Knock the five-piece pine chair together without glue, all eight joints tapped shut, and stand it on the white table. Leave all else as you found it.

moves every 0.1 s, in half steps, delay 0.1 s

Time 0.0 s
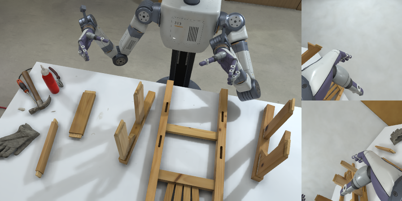C556 R440693450574492433433499426096t515488623i521606624m504606625r487607622l472604602e453774515 L560663393430485430428521567096t515512623i521394624m504394625r487393622l472396602e623742427

hold
R500496500 L500496500
R500488500e500488500 L500488500e500488500
R500476500e502476500 L500476500e502476502
R500464500e502464500 L500464500e502464502
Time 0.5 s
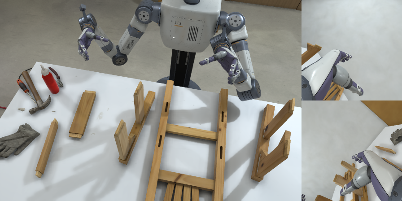C556 R440691450574492433433499426096t515488623i521606624m504606625r487607622l472604602e452773515 L560661393430485430428521567096t515512623i521394624m504394625r487393622l472396602e623741427

R500454500e498456500 L500454502e498456498
R500446500e490450498 L500444500e494448494
R500450500e494454500 L500450500e496452496
R500452500e496454500 L500454500e498454498
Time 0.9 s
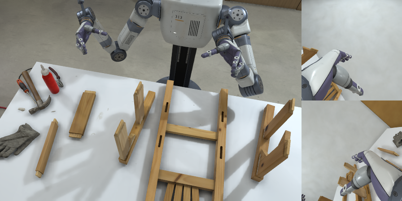C556 R440681450574492433433499426096t515488623i521606624m504606625r487607622l472604602e451764515 L560651393430485430428521567096t515512623i521394624m504394625r487393622l472396602e622731426

R500456500e500456500 L500456500e500456500
R500456500e500458500 L500456500e500456500
R500460500e504460500 L500460500e502460502
R500460500e504460500 L500460500e502460502
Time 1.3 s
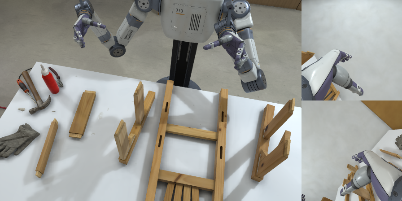C556 R440671450574492433433499426096t515488623i521606624m504606625r487607622l472604602e451754515 L560642393430485430428521567096t515512623i521394624m504394625r487393622l472396602e622722426

R500460500e502458500 L500460500e500458502
R500458500e500458500 L500458500e500458500
R500456500e498458500 L500456500e500458500
R500458500e500458500 L500458500e500458500
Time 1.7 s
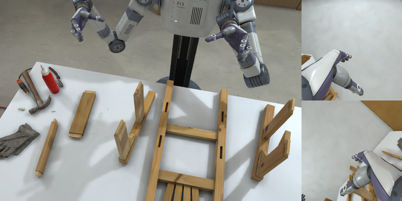C556 R440663450574492433433499426096t515488623i521606624m504606625r487607622l472604602e451745515 L560633393430485430428521567096t515512623i521394624m504394625r487393622l472396602e622713426

R500458500e500458500 L500458500e500458500
R500460500e502460500 L500460500e500458500
R500458500e500458500 L500460500e500458500
R500464500e506462502 L500464500e504462504
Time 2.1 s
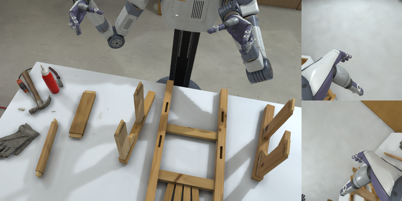C556 R440654450574492433433499426096t515488623i521606624m504606625r487607622l472604602e451736515 L560624393430485430428521567096t515512623i521394624m504394625r487393622l472396602e622704426

R500474500e514468502 L500474500e508472508
R500488500 L500488500
hold
hold
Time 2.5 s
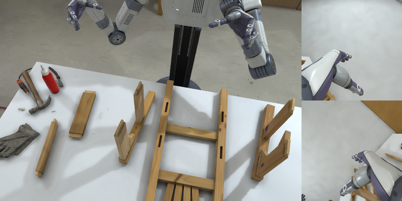C556 R440649450574492433433499426096t515488623i521606624m504606625r487607622l472604602e453730515 L560620393430485430428521567096t515512623i521394624m504394625r487393622l472396602e623698427

hold
hold
hold
B500498500
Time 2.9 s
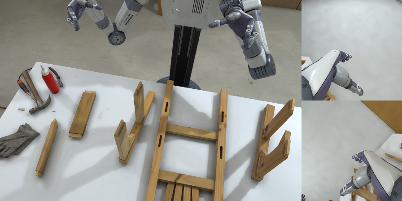C556 R440649450574492433433499426096t515488623i521606624m504606625r487607622l472604602e453730515 L560620393430485430428521567096t515512623i521394624m504394625r487393622l472396602e623698427

B500488500
B500473500
B500459501
B501451501
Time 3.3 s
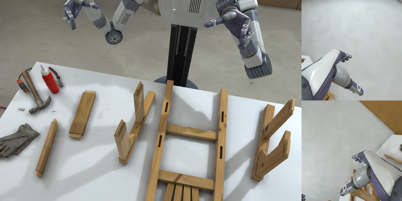C556 R435649451574492433433499426096t515488623i521606624m504606625r487607622l472604602e447730516 L554620394430485430428521567096t515512623i521394624m504394625r487393622l472396602e618698428

B501450501
B500458500
B500471500
B500487500
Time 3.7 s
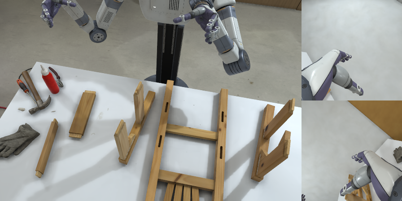C556 R411650456574491433433500426096t515488623i521606624m504606625r487607622l472604602e427730520 L531619399430486430428521566096t515512623i521394624m504394625r487393622l472396602e597698433

hold
hold
R506498498 L506500498
hold
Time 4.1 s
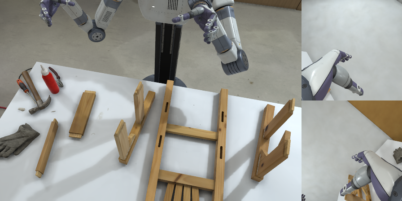C556 R412649456574492433433499426096t515488623i521606624m504606625r487607622l472604602e424730521 L532620398431485430428521566096t515512623i521394624m504394625r487393622l472396602e594698433

hold
hold
hold
hold
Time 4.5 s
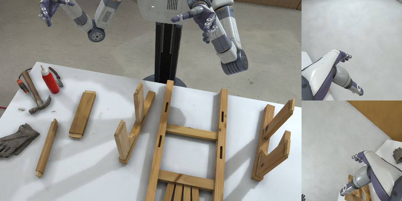C556 R412649456574492433433499426096t515488623i521606624m504606625r487607622l472604602e424730521 L531619399430485430428521566096t515512623i521394624m504394625r487393622l472396602e594698433

R517512479508496504500
R532524457516490509500
R546536440522490511500
R555542430524492511500
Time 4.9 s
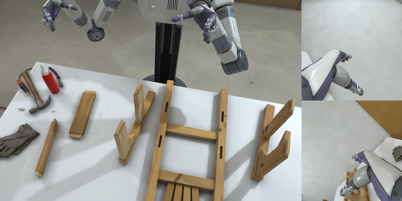C556 R416653450577499436436502423096t515488623i521606624m504606625r487607622l472604602e423730521 L531619399431485430428521566096t515512623i521394624m504394625r487393622l472396602e594698433

R561548430524494511500e494496490
R561552432524494509500
R558554434522494509500
R558556436520494507500
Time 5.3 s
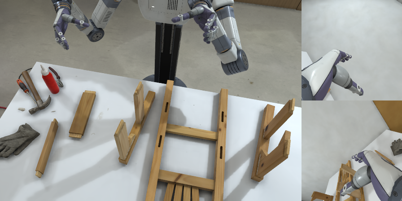C556 R429664436580515442440511421096t515488623i521606624m504606625r487607622l472604602e421728520 L531619399431485430428521566096t515512623i521394624m504394625r487393622l472396602e594698433

R560560438518494507500e513504480
R560564440516494507500e521508479
R558566442514492507500e525512481
R558568446510492504500
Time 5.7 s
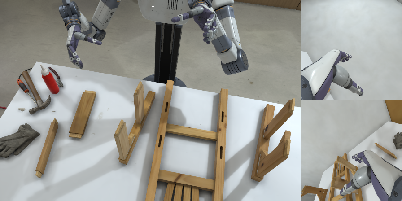C556 R442677423582526448443518420096t515488623i521606624m504606625r487607622l472604602e423729516 L531619399431485430428521566096t515512623i521394624m504394625r487393622l472396602e594698433

R556572450508494504500
R556576452506494504500
R554578456502492502500e540520499
R552582460500490502500e546522506
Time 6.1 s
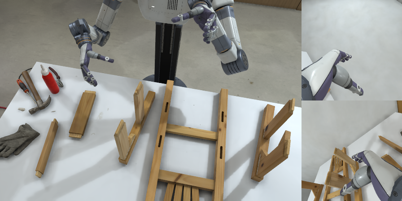C556 R454693413584531455447521418096t515488623i521606624m504606625r487607622l472604602e429732514 L531619399431485430428521566096t515512623i521394624m504394625r487393622l472396602e594698433

R549586464496490502500e546520514
R547588468494490502500e541518520
R545592474490490502500e537518523
R541594477488490502500e531516525
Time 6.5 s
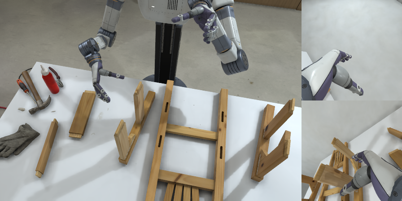C556 R464711405587531461454518413096t515488623i521606624m504606625r487607622l472604602e439736516 L531619399431485430428521566096t515512623i521394624m504394625r487393622l472396602e594698433

R539598483484490501500e527512527
R534598487482490503500e519508523
R528592493484490503500e513504517
R522582497486490503500e510504508
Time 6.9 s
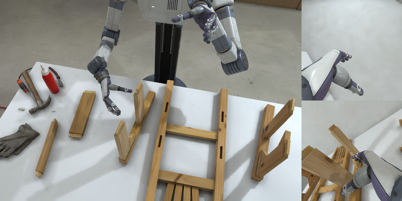C556 R472732402589528464461506408096t515488623i521606624m504606625r487607622l472604602e444739521 L531619399431485430428521566096t515512623i521394624m504394625r487393622l472396602e594698433

R524558497490490504500
R528536493e500500494
R520514495e494498494
R506506498500500502500e496498498
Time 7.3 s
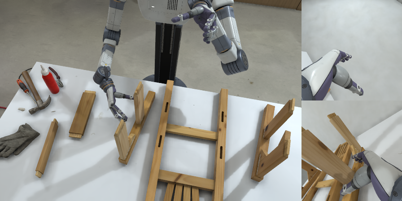C556 R478743401591527467466500406096t515488623i521606624m504606625r487607622l472604602e445739522 L531619399431485430428521566096t515512623i521394624m504394625r487393622l472396602e594698433

hold
hold
hold
R512502494t500505501i500495501m500495500r500495500l500497502
R522504491500498500500
